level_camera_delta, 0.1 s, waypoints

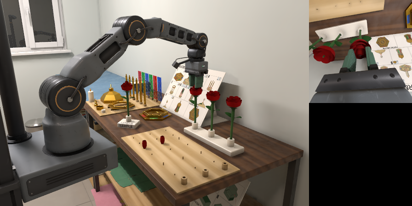R 181 237 1102, 0 100 0, -51 0 86, 28. Base. Camera 476, -1 28 96, 100 2 0

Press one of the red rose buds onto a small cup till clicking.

R500500500500500499501 B500500500
